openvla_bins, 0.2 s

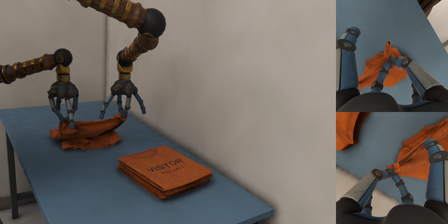R -226 9 1664, -7 95 30, -53 -29 80, 0, tips 0 -7 180, 115 0 177, 0 12 177, -116 0 177. L -484 29 1534, -7 95 29, -84 10 -53, 0, tips 0 7 180, 116 0 177, 1 -12 179, -116 0 177. Base. Camera 1489, 7 -95 -30

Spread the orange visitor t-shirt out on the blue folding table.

127 114 130 127 137 131 0 128 128 128 128 128 128 128 128 128 128 128 128 124 115 130 128 128 128 0 128 128 128 128 128 128 128 128 128 128 128 128 128 128 128
